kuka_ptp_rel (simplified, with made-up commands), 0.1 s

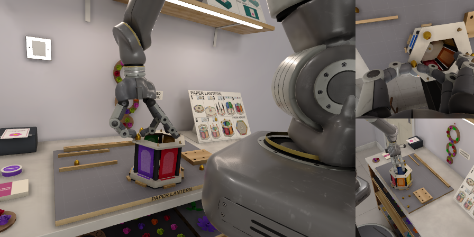R joints -27 20 -29 123 -7 50 103, 480 -20 156, -6 -10 -99, -52 -85 12, 11, tips 0 -19 158, 30 102 172, 0 15 160, -30 107 171. Torso joints 767. Base. Camera 38 386 351, 58 -78 -21, -78 -61 10

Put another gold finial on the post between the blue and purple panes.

PTP_REL {A1 -0.08, A2 -0.22, A3 -0.09, A4 -0.09, A5 -0.24, A6 0.34, A7 -0.02}
GRIP(12.9)
SET_index({index_x 0.0, index_y 10.8, index_z -7.4})
SET_ring({ring_x 0.0, ring_y 8.9, ring_z -7.1})
